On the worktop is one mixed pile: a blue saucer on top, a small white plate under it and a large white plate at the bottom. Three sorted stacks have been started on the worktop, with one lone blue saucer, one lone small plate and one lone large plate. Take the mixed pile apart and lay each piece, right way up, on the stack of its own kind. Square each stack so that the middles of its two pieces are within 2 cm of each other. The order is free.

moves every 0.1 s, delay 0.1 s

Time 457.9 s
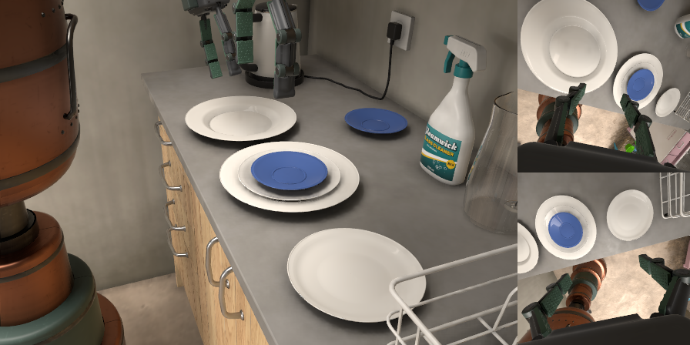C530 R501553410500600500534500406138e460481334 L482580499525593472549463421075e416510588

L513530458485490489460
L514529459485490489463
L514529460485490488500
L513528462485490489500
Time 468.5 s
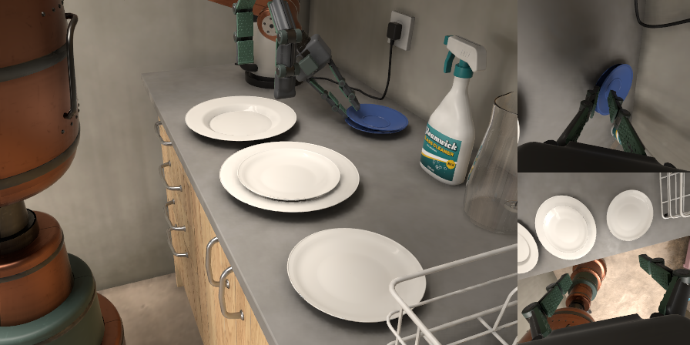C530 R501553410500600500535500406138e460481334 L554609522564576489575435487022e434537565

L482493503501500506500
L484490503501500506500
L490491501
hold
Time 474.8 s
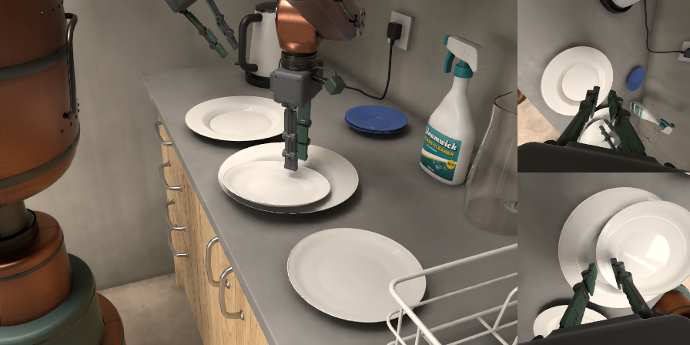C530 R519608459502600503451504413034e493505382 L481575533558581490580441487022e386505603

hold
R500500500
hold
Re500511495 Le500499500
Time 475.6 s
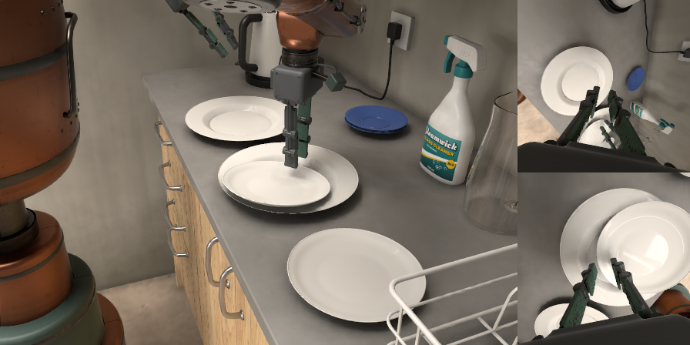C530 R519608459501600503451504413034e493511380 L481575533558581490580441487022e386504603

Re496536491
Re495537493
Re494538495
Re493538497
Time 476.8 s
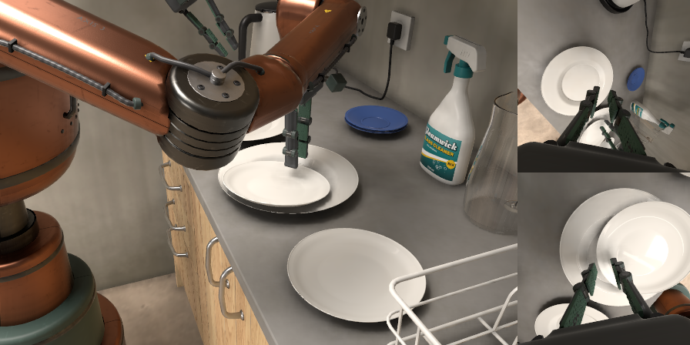C530 R519608459501600504451504413034e485552377 L481575533558581490580441487022e386504603

R496488493504500497500e489517489
R492477486509500494500e488506468
R487472476514500491500
R482473468517500490500
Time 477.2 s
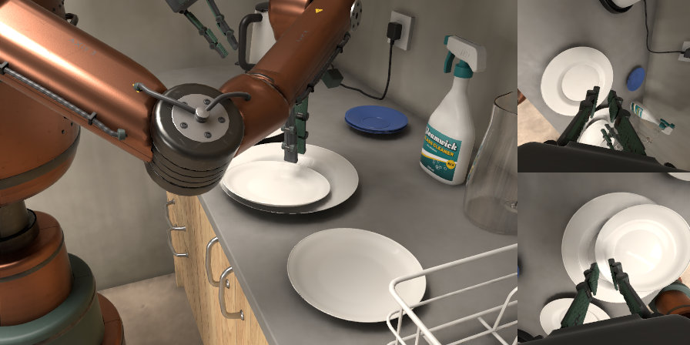C530 R517603457506599510451512414025e480560375 L481575533558581490580441487022e386504603

R477482461518500490500
R475490457519500490500
R473496454519500490500e431508421
R473497453519500490500e421506425
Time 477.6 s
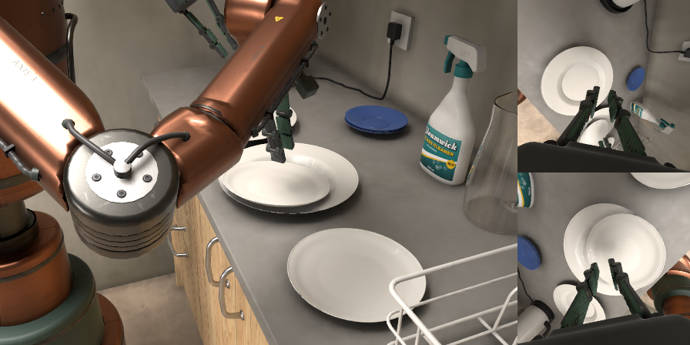C530 R510597443519593532454537419025e467562349 L481575533558581490580441487022e386504603

R473498454518500491500e415502433
R474498456518500491500e410500442
R475498457517499491500e404507457
R475498457517500491500e396521474
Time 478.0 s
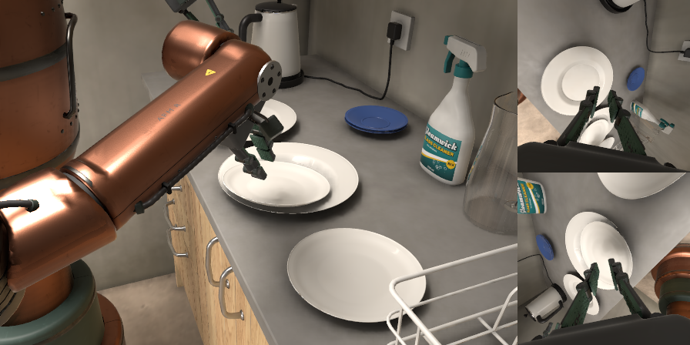C530 R500595426529580552460560430025e437563325 L481575533558581490580441487022e386504603

R477500459518500490500e395526490
R479503461518501490500e398526502
R487511472518501489500e416527515
R495520487517501490500e437534527
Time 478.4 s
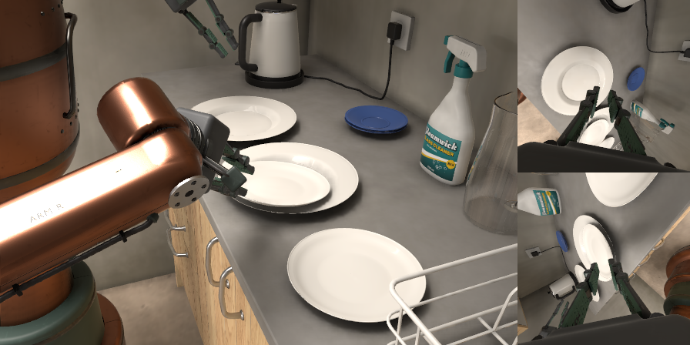C530 R491595412538563568469577445025e401570318 L481575533558581490580441487022e386504603

R503527502515501491500
R506527510512501493500
R506520509508501495500
R503510506
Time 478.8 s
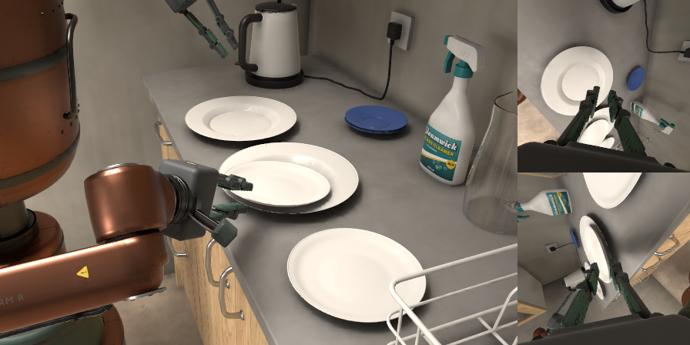C530 R492604412544546577477589460025e383582328 L481575533558581490580441487022e386504603

hold
hold
hold
R503503505
R507505511500500501500
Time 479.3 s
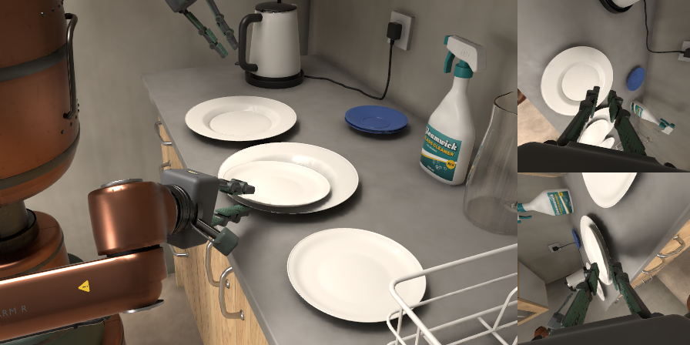C530 R493605413545544578478590462025e382585332 L481575533558581490580441487022e386504603

R510507516
R510507517
R508507515
R506505511499500500476
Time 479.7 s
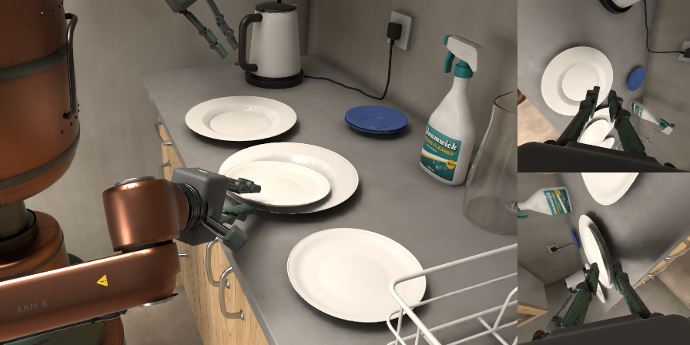C530 R495608418544544578478590462025e386587333 L481575533558581490580441487022e386504603

R502504505
R500503500
R499504497
R499502497
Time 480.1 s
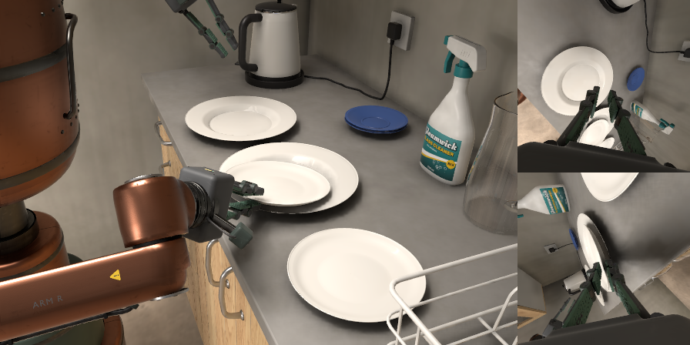C530 R497609421544545577478589461010e388588334 L481575533558581490580441487022e386504603

R499501498
hold
hold
R499498500501500499500
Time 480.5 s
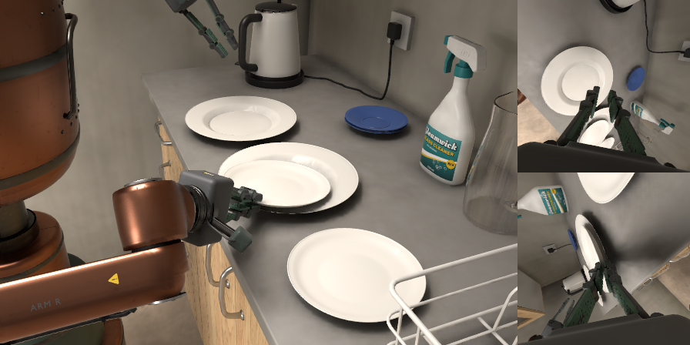C530 R497611420544546577477589460005e388588334 L481575533558581490580441487022e386504603

R499494500503500498500
R500490500505500497500
R500483500506500497500
R500480500506500497500
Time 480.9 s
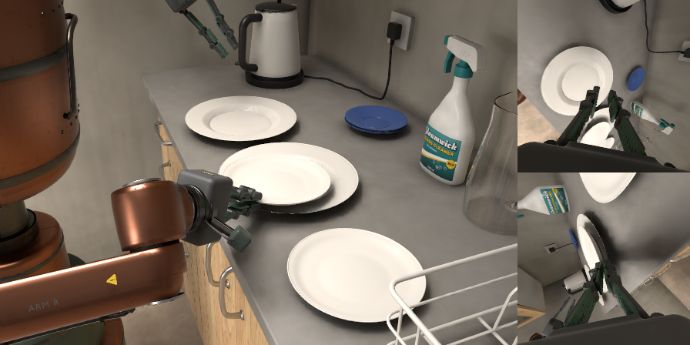C530 R496609420545544578478590462004e387588335 L481575533558581490580441487022e386504603

R499483500
R499491500503500498500
hold
hold
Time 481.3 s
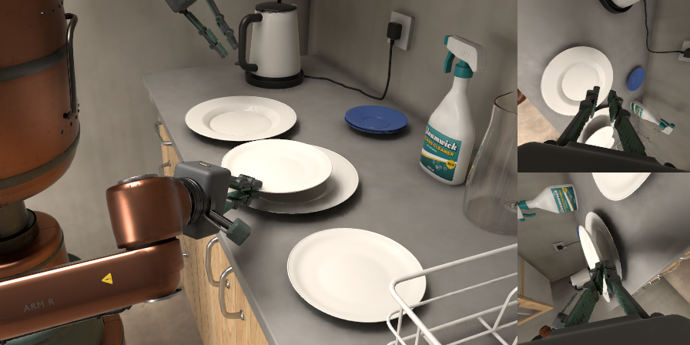C530 R496604420546539580480592466004e386589335 L481575533558581490580441487022e386504603

hold
R505492486501504499500
R511486471501508499500
R517487455501514500500
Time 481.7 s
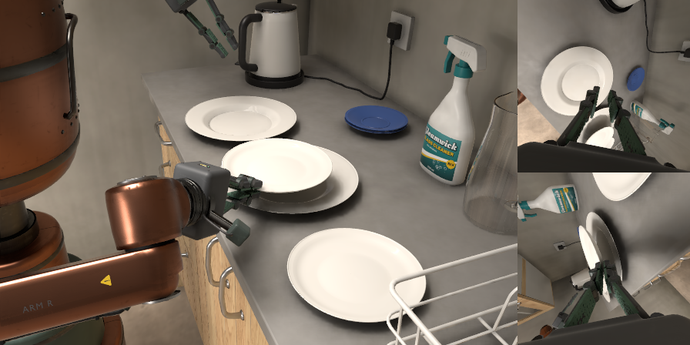C530 R497603419547539580481592466004e385589335 L481575533558581490580441487022e386504603

R520493447502518500500
R521499441501520500500e479496501
R523500439501520499500e482498503
R523501439500519499500e487498502
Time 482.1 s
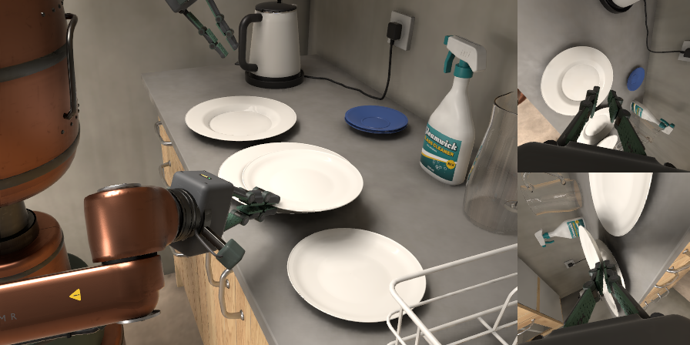C530 R503600404559539571475592471004e380586333 L481575533558581490580441487022e386504603

R522503441501519499500e490499502
R519506449501517499500e492501503
R515509460500514500500e495502504
R510515474499509501500e499504505
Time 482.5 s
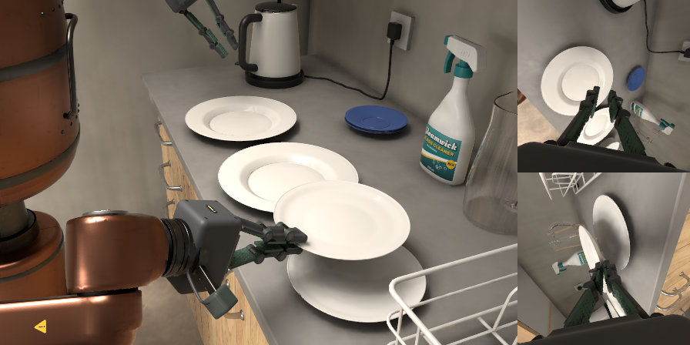C530 R511602380575539553468592478004e376584333 L481575533558581490580441487022e386504603

R506521485498504502500e502504504
R503524493499501502500e503505505
R501522498499500502500e502505505
R500514500e501504505
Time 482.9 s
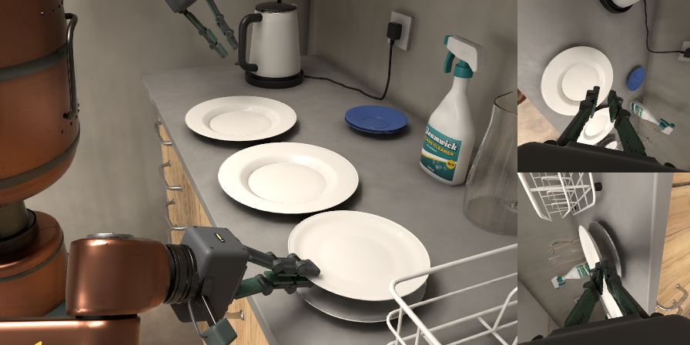C530 R514608372578542546464591479004e376585333 L481575533558581490580441487022e386504603

Re500503503
R499500500
hold
hold
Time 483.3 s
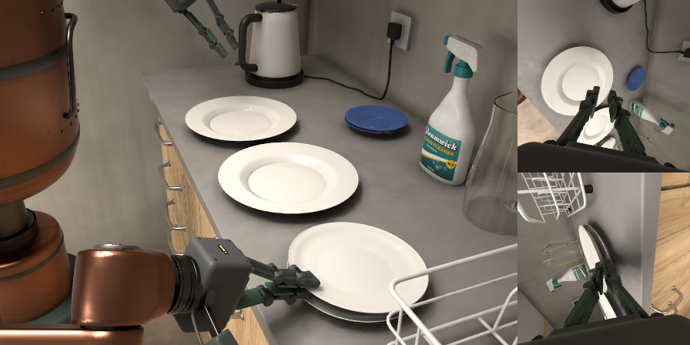C530 R514612372577544546462590478004e377586334 L481575533558581490580441487022e386504603

hold
R502496502497500504516
R504492504494500508500e519480476
R505491504492499513500
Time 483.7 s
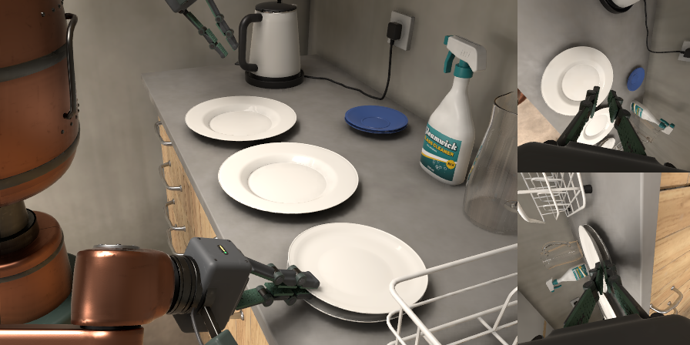C530 R514612372577544546462590478004e377585333 L481575533558581490580441487022e386504603

R504494503491500516500
R502497501489500519500
R501498501488500519500
R501498500488500520500
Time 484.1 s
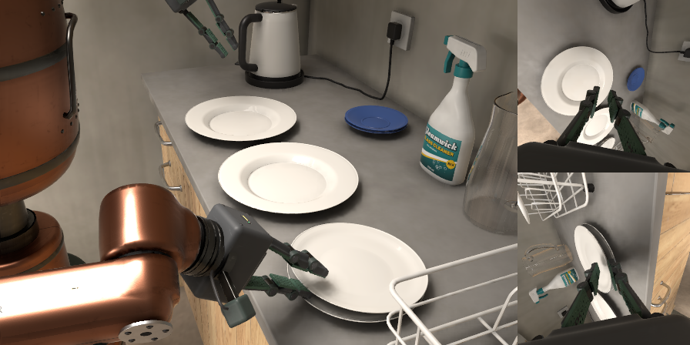C530 R516610374567563539445577468022e389574321 L481575533558581490580441487022e386504603

R500497500489500519500
R497497497490500517500
R493498495492500514500
R489499493495500509500
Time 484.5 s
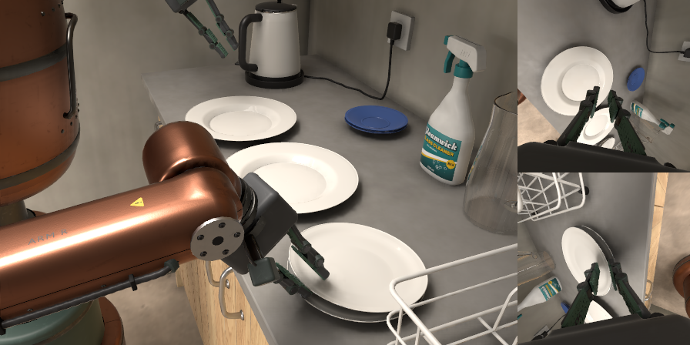C530 R516609373550582529429558459022e406563315 L481575533558581490580441487022e386504603

R486500492
R484500491501500499500
R483499490502500495500e467505499
R487499493
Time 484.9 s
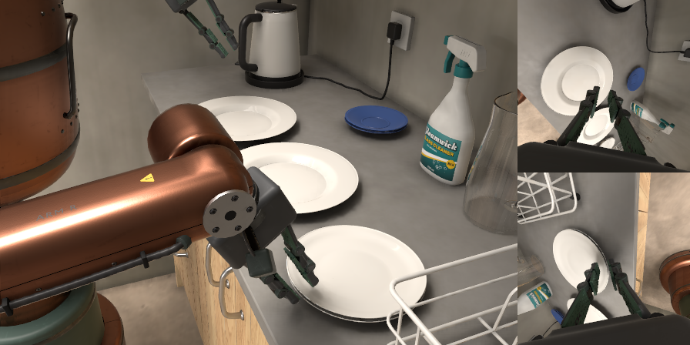C530 R512609371544586526425551457022e406559312 L481575533558581490580441487022e386504603

R493499496501500497500
hold
R501500500
hold
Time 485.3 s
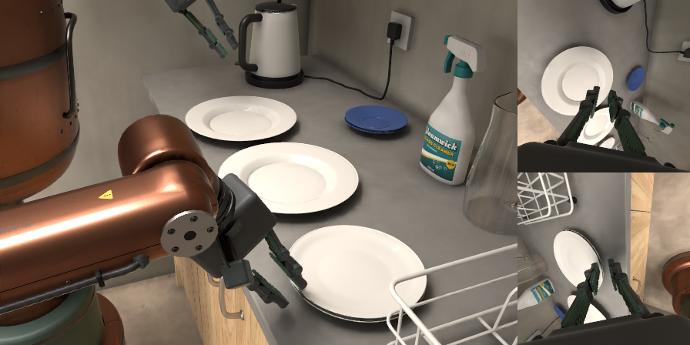C530 R508609369547584527428555458022e399561313 L481575533558581490580441487022e386504603

R500498500501500500503
R498485503502500497500
R496473507504500493500
R486473522506500489500
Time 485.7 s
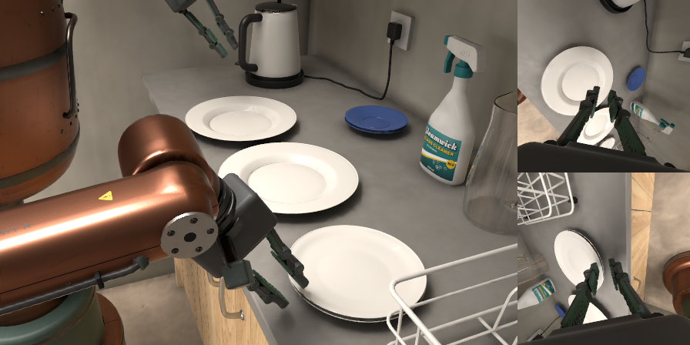C530 R508609369547584528428555458025e399561312 L481575533558581490580441487022e386504603

R476482537508500487500
R469492548508500486500e455528519
R467497552508500486500e453532525
R466499553508499487500e452532529
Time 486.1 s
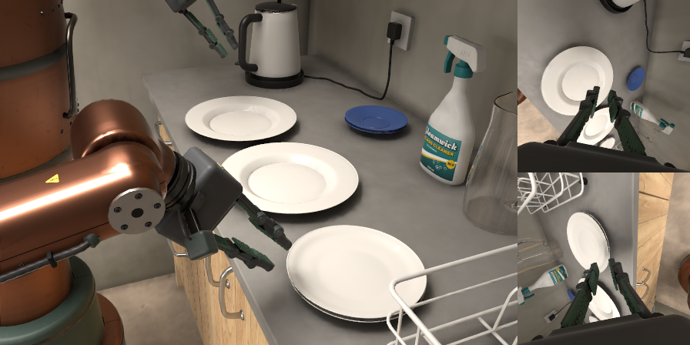C530 R502600380560573534437569463025e387565315 L481575533558581490580441487022e386504603

R465500553508499487500
R465500553508499487500
R465500553508500487500
R466499553509500487500
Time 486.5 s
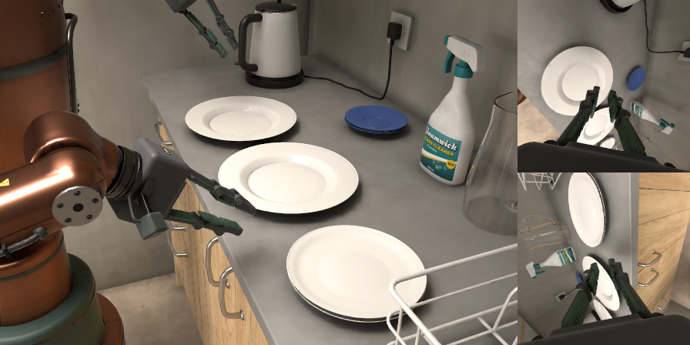C530 R489601399570558541450581470025e369576327 L481575533558581490580441487022e386504603

R467499552509500487500
R469502550508499487500e452507543
R474505547508499488500e457506545
R486514537507499489500e475506532
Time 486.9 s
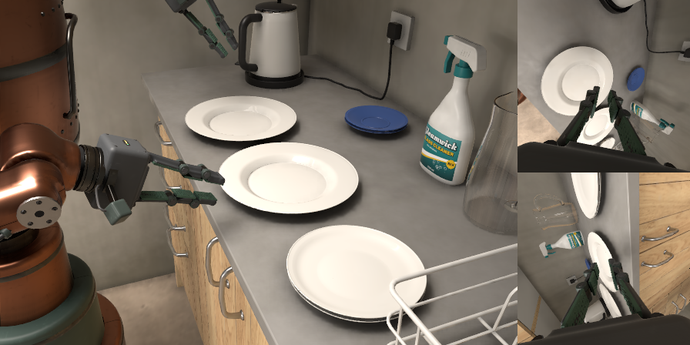C530 R478601417579542545464591479025e351582343 L481575533558581490580441487022e386504603

R499522527506499490500
R509529517505499491500
R513527511505499493500
R509518505
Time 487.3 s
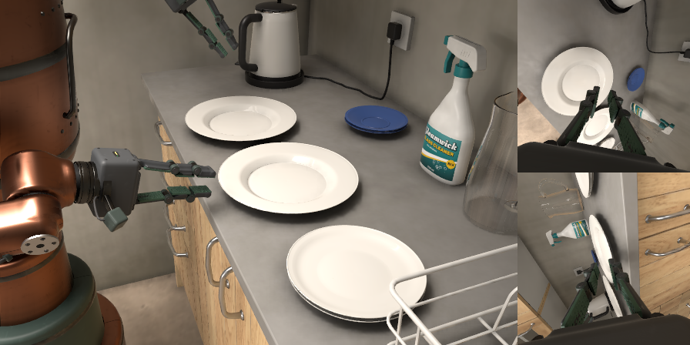C530 R475607429583527548477596486025e346584351 L481575533558581490580441487022e386504603

R504508502501500498500
hold
R500500500500500500500
hold
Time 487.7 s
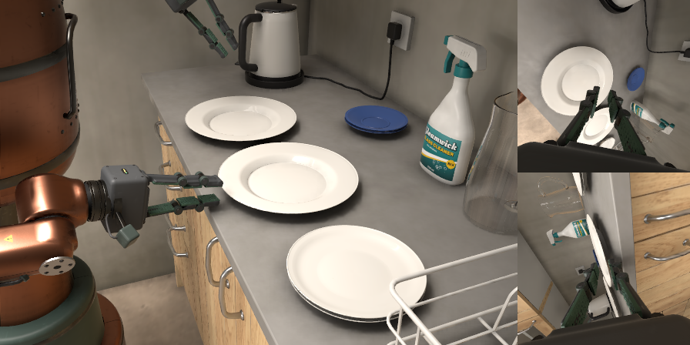C530 R478612430584522549481597489025e351586347 L481575533558581490580441487022e386504603

hold
R507502504
R514505509
R521506513
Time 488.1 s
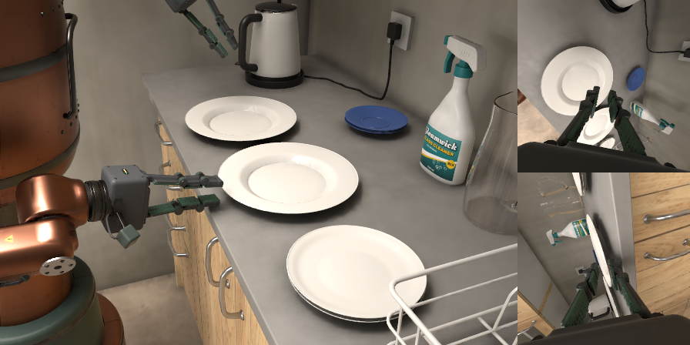C530 R478612430584522549481597489025e352586347 L481575533558581490580441487022e386504603

R523506514
R522504513
R519503511500500500475
R512502507
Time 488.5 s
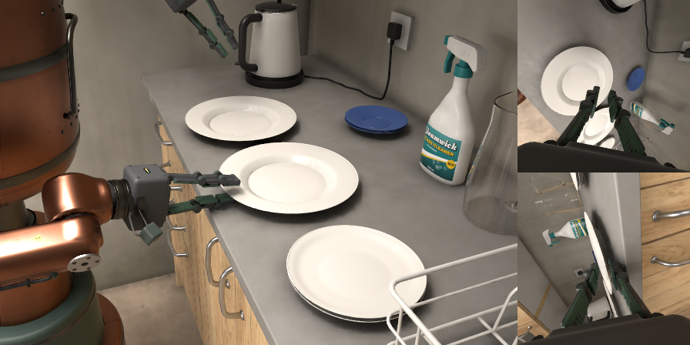C530 R485614435584522549481597489025e358593354 L481575533558581490580441487022e386504603

R504502503
R499501500
hold
hold
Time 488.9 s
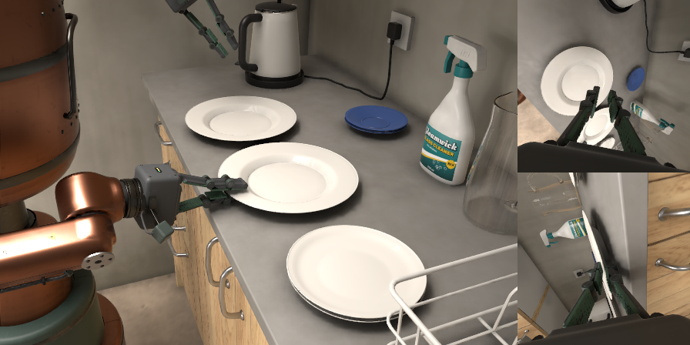C530 R489615437584522549481597489005e361595356 L481575533558581490580441487022e386504603

R499499499
hold
R499498499
R499492500
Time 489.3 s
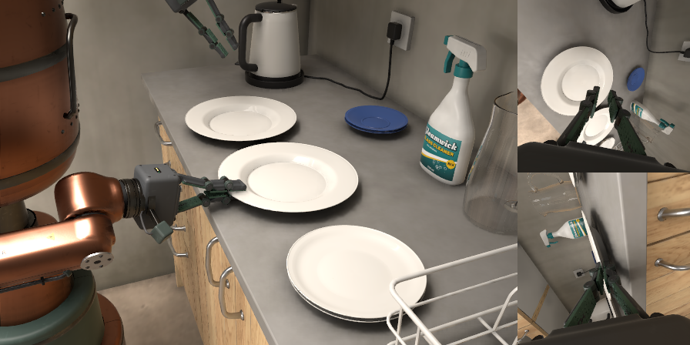C530 R489615437584523549481597489003e360595356 L481575533558581490580441487022e386504603

R499485500501500498500
R499477500502500497500
R499473499
R500477499502500497500
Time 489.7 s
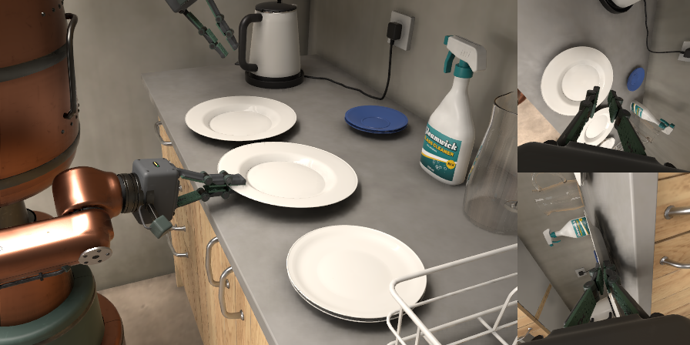C530 R488612437584522549481598489003e359595357 L481575533558581490580441487022e386504603

R501484501
hold
R500496501
R500497500
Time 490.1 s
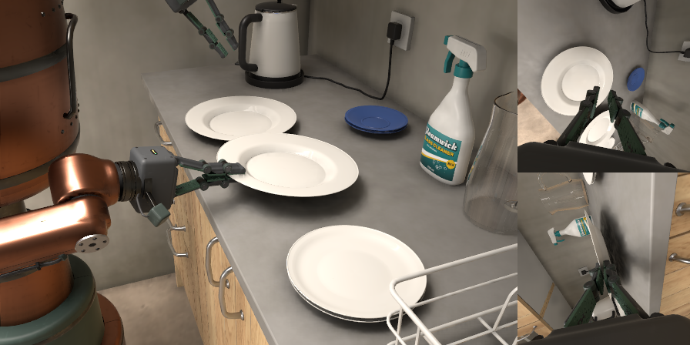C530 R489606437584521549482598489003e358596358 L481575533558581490580441487022e386504603

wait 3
R500497501
hold
hold
R500497500
